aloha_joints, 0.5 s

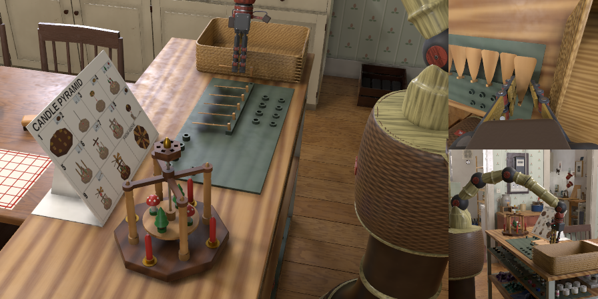R joints 37 44 26 57 13 63 -52, 625 -371 84, 0 26 -97, 15 -96 -26, 30. Torso joints 310. Base. Camera 308 1301 907, 17 -80 -57, -97 -22 2
[0.640, 0.764, 0.456, 0.991, 0.233, 1.097, -0.915, 0.23, 0.310, 0.000, 0.000, 0.000]

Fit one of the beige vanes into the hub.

[0.538, 0.586, 0.481, 1.126, 0.204, 1.136, -1.027, 0.00, 0.310, 0.000, 0.000, 0.000]
